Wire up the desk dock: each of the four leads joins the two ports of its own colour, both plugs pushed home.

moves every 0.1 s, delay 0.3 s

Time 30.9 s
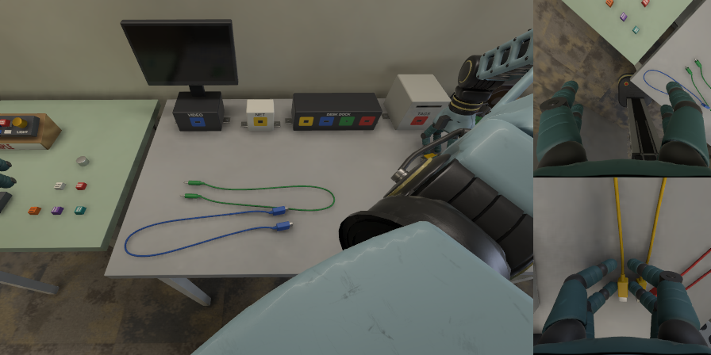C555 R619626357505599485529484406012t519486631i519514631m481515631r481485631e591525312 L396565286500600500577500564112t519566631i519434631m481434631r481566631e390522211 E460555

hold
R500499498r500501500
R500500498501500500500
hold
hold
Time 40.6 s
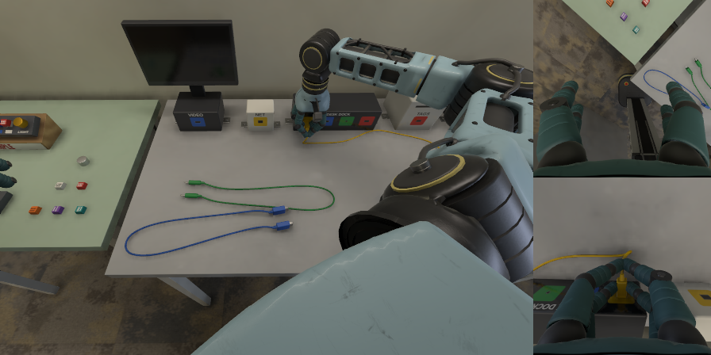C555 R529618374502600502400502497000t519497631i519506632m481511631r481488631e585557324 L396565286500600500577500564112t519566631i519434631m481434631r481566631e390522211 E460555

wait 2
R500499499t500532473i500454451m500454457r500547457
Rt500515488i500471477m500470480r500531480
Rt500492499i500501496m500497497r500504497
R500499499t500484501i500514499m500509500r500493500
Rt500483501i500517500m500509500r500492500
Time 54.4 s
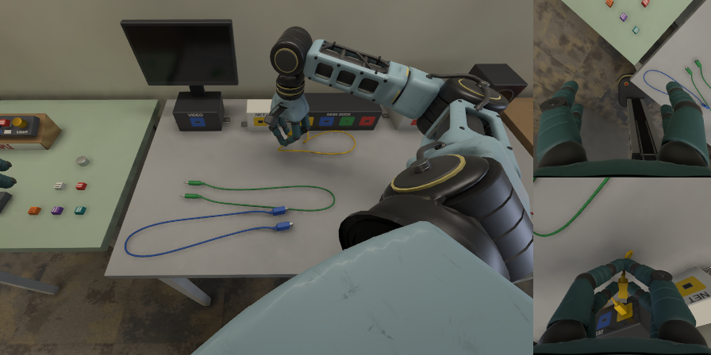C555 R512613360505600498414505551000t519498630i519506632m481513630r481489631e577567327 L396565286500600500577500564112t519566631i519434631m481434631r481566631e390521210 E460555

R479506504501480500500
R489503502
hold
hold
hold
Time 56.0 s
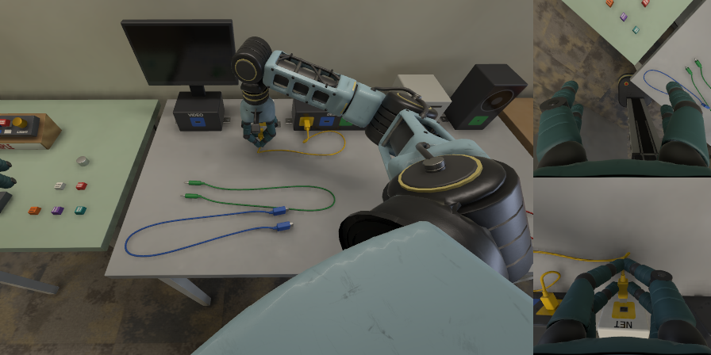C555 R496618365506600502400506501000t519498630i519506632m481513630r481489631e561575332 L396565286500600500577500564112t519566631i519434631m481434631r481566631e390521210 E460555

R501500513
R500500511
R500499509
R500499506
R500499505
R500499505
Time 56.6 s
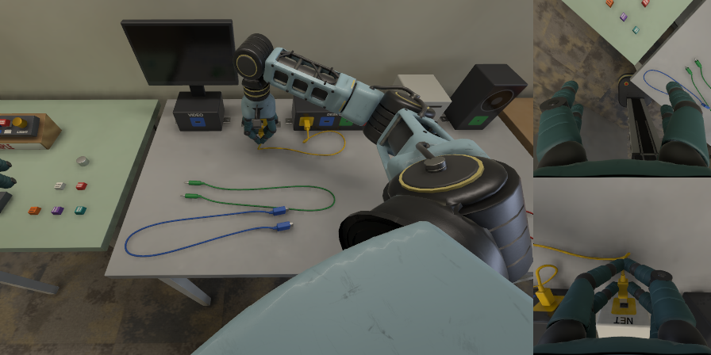C555 R496619369505600500400505500000t519498630i519506632m481513630r481489631e560575332 L396565286500600500577500564112t519566631i519434631m481434631r481566631e390521210 E460555

R500499506
R500499508m500452454r500547452
R501499509
R501499510
R501499511
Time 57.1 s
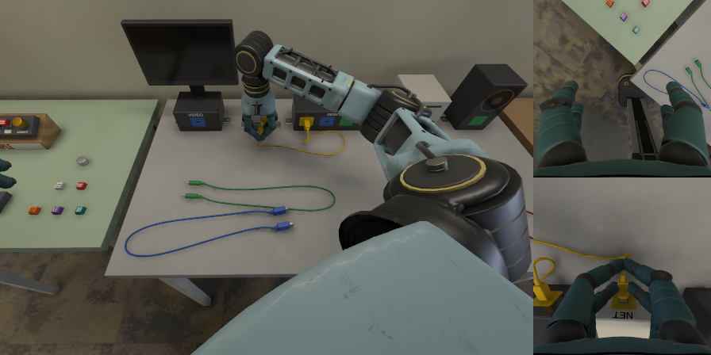C555 R496619371505600500400505500000t519498630i519506632m481513630r481489631e559575333 L396565286500600500577500564112t519566631i519434631m481434631r481566631e390521210 E460555

R501500512
R501500510
R501499509
hold
hold
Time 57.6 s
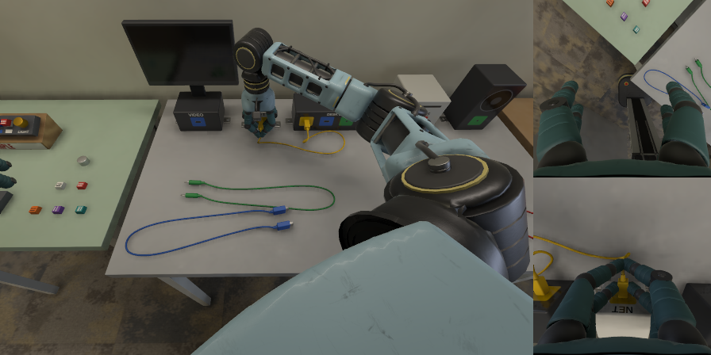C555 R496618375505600500400505499000t519498630i519506632m481513630r481489631e557575334 L396565286500600500577500564112t519566631i519434631m481434631r481566631e390522211 E460555

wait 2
R501499505
R501500501
R501500499
R501499497
R501499497
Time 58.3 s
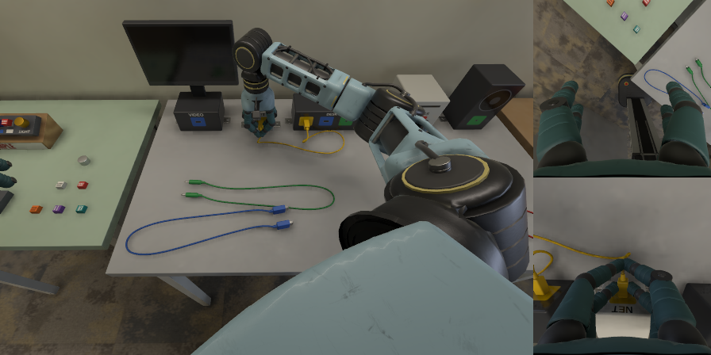C555 R495619375506600500400506500000t519498630i519506632m481513630r481489631e556575335 L396565287500600500577500564112t519566631i519434631m481434631r481566631e390522212 E460555

hold
hold
hold
R501499498
hold
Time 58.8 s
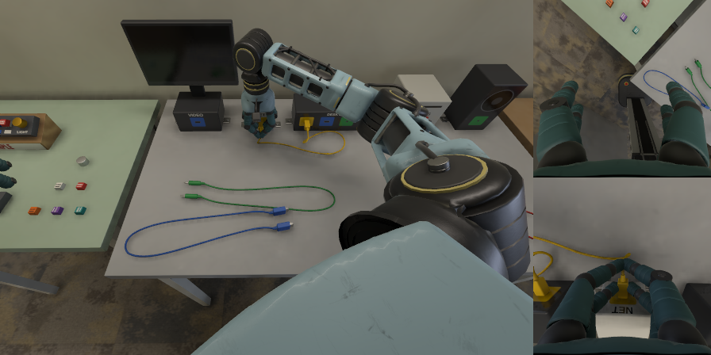C555 R496618373505600501400505500000t519498630i519506632m481513630r481489631e557575333 L396565286500600500577500564112t519566631i519434631m481434631r481566631e390521210 E460555

Rt500532474i500454452m500455460r500545458
R501499499t500515489i500471478m500470482r500529481
R501499500t500491499i500501496m500496498r500502497
Rt500483501i500514499m500507501r500491500
Rt500485502m500507501r500490501
Rm500507501r500490501
R500494495m500503500r500496500
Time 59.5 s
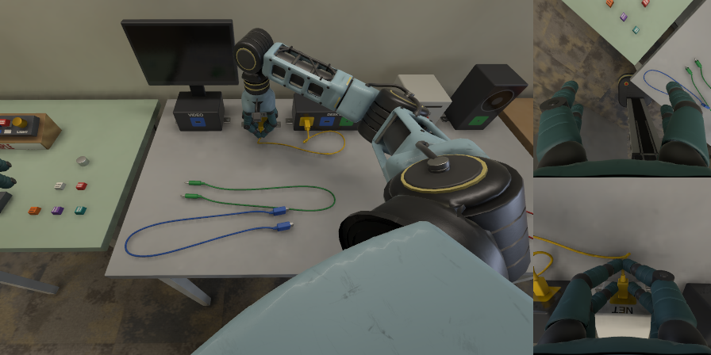C555 R496618373505600501400505500000t519493629i519507630m481515630r481488630e558575333 L396565286500600500577500564112t519566631i519434631m481434631r481566631e390521210 E460555

R500483488500499500500
R500479485m500499500r500501500
R500484488
hold
hold
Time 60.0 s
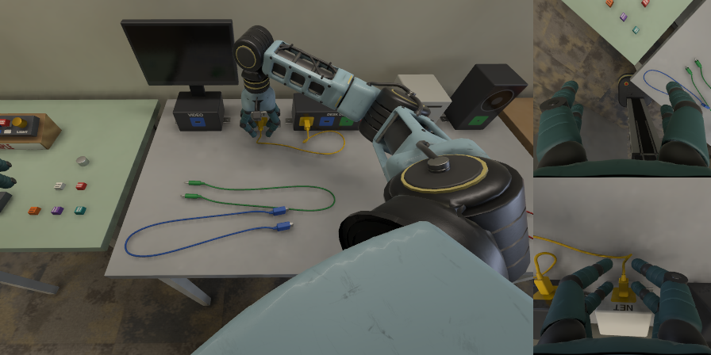C555 R496616372505600501400505499024t519480631i519520631m481521631r481479631e558574333 L396565286500600500577500564112t519566631i519434631m481434631r481566631e390521210 E460555

hold
hold
hold
Rt500497501i500502501m500502501r500498501
Rt500486503i500513503m500513503r500487503
Rt500470503i500530503m500530503r500471503
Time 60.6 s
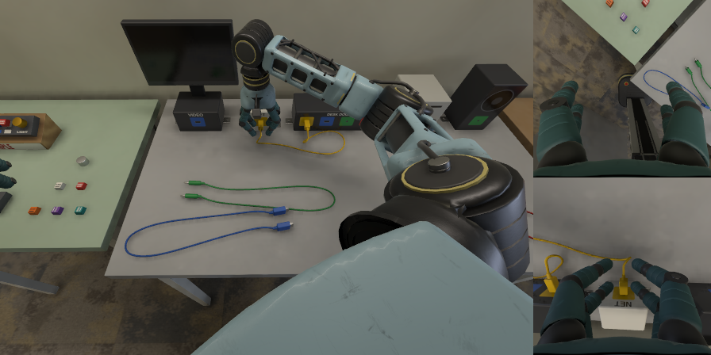C555 R496613370505600501400505499024t519480631i519520631m481520631r481479631e559573333 L396565286500600500577500564112t519566631i519434631m481434631r481566631e390521210 E460555

Rt500462500i500539500m500539500r500461500
Rt500469496i500534497m500534497r500466497
hold
hold
hold
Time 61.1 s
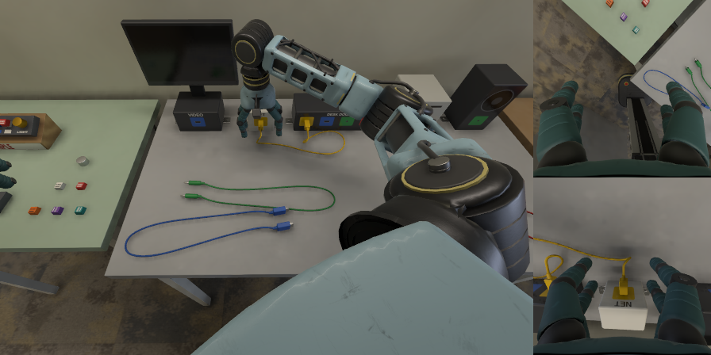C555 R496613370505600501400505499090t519446634i519551634m481551635r481449634e559573333 L396565286500600500577500564112t519566631i519434631m481434631r481566631e390521210 E460555

hold
R489498484500486500500t500513501i500489500m500489500r500512500
R477497469500473501500r500512500
R467497457500462501500t500511500i500489500m500490500r500511500e489498503
R464497452499458502500t500510499i500490499m500491499r500510499e486495505
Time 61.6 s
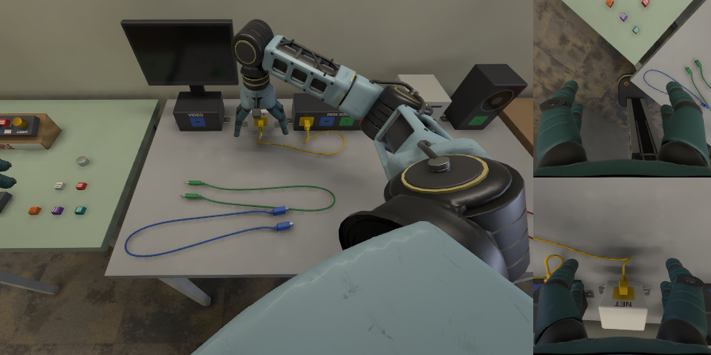C555 R496613370505600501400505498112t519435631i519565631m481565632r481435631e559573333 L396565286500600500577500564112t519566631i519434631m481434631r481566631e390521210 E460555

R463497451499456501500t500510497i500490499m500490499r500511499e482496505
R463499451499455501500t500511491i500490496m500490498r500511495
R463502451498455501500t500516483i500488488m500489490r500513487
R463505451498455501500t500515484i500483483m500486485r500516483
R463507451498456501500t500511488i500485484m500485483r500514485
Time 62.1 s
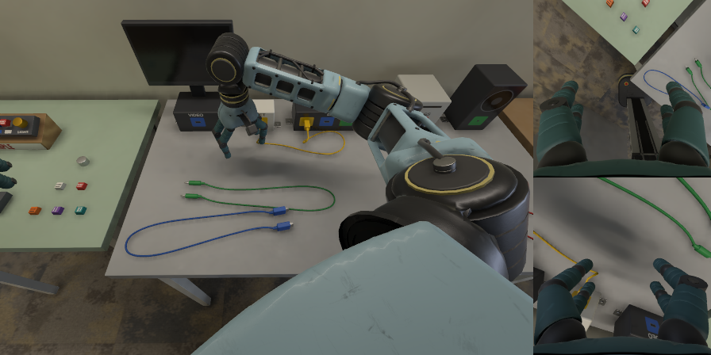C555 R482612353503600503414504449075t519456630i519547631m481548631r481453631e555573334 L396565286500600500577500564112t519566631i519434631m481434631r481566631e390522210 E460555

R463509452498456501500t500508493i500489488m500488487r500510489
R465510454498458501500t500508496i500492492m500491490r500508493
R468509459498462501500t500502498i500492496m500492495r500508496
R476506468499472501500t500503499i500497498m500496497r500502498
R484504478499481501500t500502500i500496499m500497499r500503499
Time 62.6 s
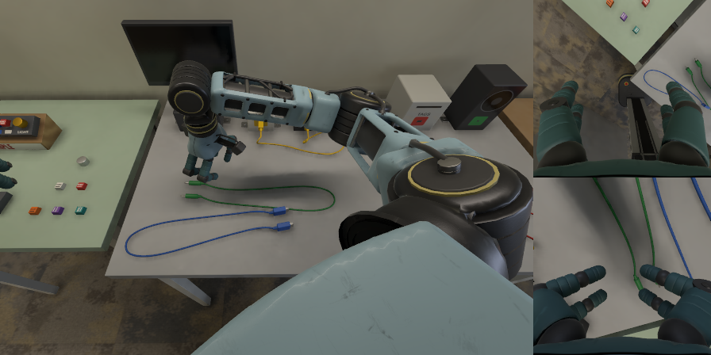C555 R467615334501600502460502408035t519476610i519527612m481528613r481473612e543576335 L396565286500600500577500564112t519566631i519434631m481434631r481566631e390522210 E460555

Rt500502500i500498499m500497499r500503499
Rt500505498i500492496m500491496r500509496
Rt500502499i500497499m500497499r500503499
Rt500499501i500501501m500500501r500499501
Ri500503502
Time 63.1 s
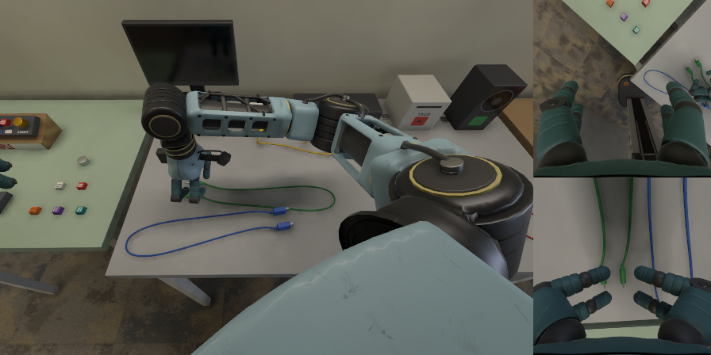C555 R459617324500600500492500400022t519481608i519519608m481520608r481481608e534578333 L396565286500600500577500564112t519566631i519434631m481434631r481566631e390521210 E460555

hold
hold
R501509499500499500500t500502499i500498499m500498499r500502499
R500519500500498500500t500506497i500492496m500492496r500508496
R500527500500497500500t500503498i500496498m500496498r500504498
R500529501500497500500t500506497i500491495m500491495r500509495
